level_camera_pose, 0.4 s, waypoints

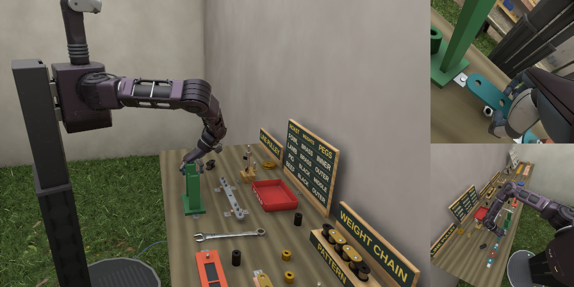R -87 553 1039, -1 100 0, -98 -1 -21, 16, tips 14 20 90, 14 60 91, 6 38 53, -8 35 47, -19 35 43. Base. Camera 593, 0 37 93, 100 0 0
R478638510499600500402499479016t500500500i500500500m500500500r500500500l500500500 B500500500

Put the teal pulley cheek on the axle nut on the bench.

R478645510497600496402496479001t501512496i502488495m500500501l501499501
